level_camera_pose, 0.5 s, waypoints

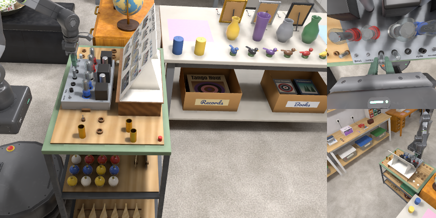R -368 940 1318, 0 100 0, 5 0 -100, 19. Base. Camera 1068, 5 68 73, 100 -7 0
R408735580500600500505500400019 B500500500

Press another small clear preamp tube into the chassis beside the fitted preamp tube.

R408738580500600500505500400008
